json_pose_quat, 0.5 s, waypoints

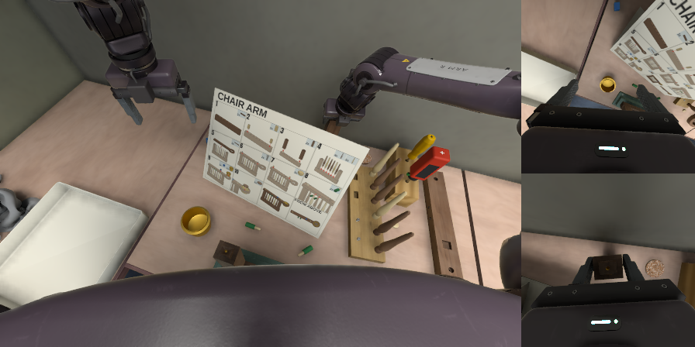R 650 -277 136, 41 -7 -91, -16 -99 0, 53. L 489 192 333, 0 0 -100, 0 -100 0, 110. Base. Camera 125 -3 685, 51 -2 -86, -4 -100 0
{"right": {"position": [0.650, -0.277, 0.136], "rotation": [0.018, 0.974, -0.079, 0.213], "gripper": 0.053}, "left": {"position": [0.489, 0.192, 0.333], "rotation": [0.001, -1.000, 0.000, 0.001], "gripper": 0.110}, "base": [0.000, 0.000, 0.000]}

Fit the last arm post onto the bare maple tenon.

{"right": {"position": [0.649, -0.276, 0.144], "rotation": [0.016, 0.973, -0.075, 0.216], "gripper": 0.034}}
